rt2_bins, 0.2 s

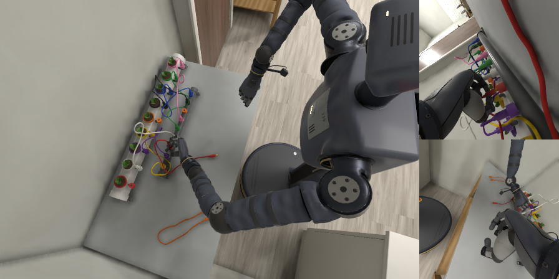R 308 -205 141, 0 0 -100, 35 94 0, 11, tips 18 28 106, 18 66 108, 6 43 74, -10 40 66, -21 39 60. L 662 53 90, 98 -12 -17, 12 99 0, 1, tips 17 -36 105, 19 -57 107, 6 -45 63, -10 -43 56, -22 -42 51. Base. Camera 346 337 1106, 11 -31 -94, -98 -19 -5

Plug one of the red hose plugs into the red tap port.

0 128 128 128 128 128 128 225 128 128 128 128 128 128 128 128 128 128 128 128 128 128 128 129 127 127 128 128 128 255 128 128 128 128 128 128 128 128 128 128 128 128 128 128 128 128 128 128
